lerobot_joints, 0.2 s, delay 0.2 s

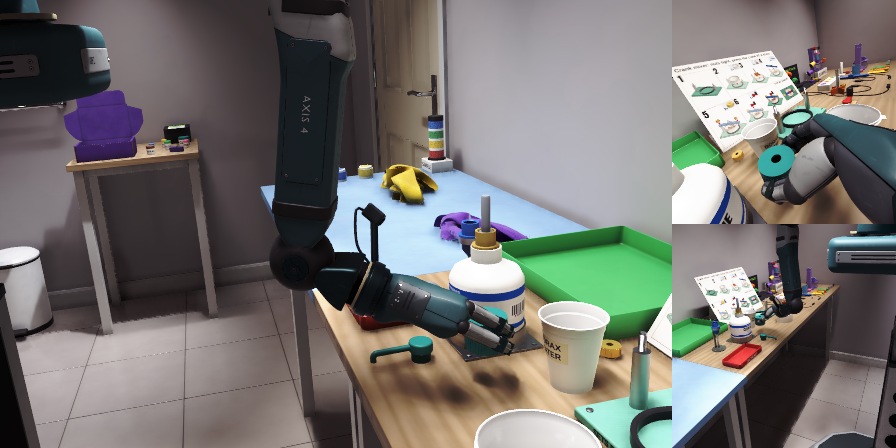R joints 22 88 101 -72 67, 566 -166 72, 77 28 -57, 35 -94 1, 44, tips 15 15 124, 21 74 125, 4 74 125. Torso joints 875. Base. Camera 266 -808 414, 19 94 -28, 97 -21 -7
{"j1.pos": 22.2, "j2.pos": 88.0, "j3.pos": 100.9, "j4.pos": -72.2, "j5.pos": 67.2, "grip.pos": 46, "thumb_x.pos": 14.8, "thumb_y.pos": 15.0, "thumb_z.pos": 124.3, "index_x.pos": 20.8, "index_y.pos": 73.6, "index_z.pos": 125.4, "middle_x.pos": 4.2, "middle_y.pos": 74.5, "middle_z.pos": 125.1, "t1.pos": 875.3, "forward.pos": 0.0, "left.pos": 0.0, "turn_left.pos": 0.0}

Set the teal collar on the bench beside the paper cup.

{"j1.pos": 22.2, "j2.pos": 95.4, "j3.pos": 92.6, "j4.pos": -71.2, "j5.pos": 67.1, "grip.pos": 31, "thumb_x.pos": 15.7, "thumb_y.pos": 36.1, "thumb_z.pos": 120.3, "index_x.pos": 20.3, "index_y.pos": 59.2, "index_z.pos": 122.2, "middle_x.pos": 4.4, "middle_y.pos": 66.1, "middle_z.pos": 123.0, "t1.pos": 875.4, "forward.pos": 0.1, "left.pos": 0.0, "turn_left.pos": 0.0}
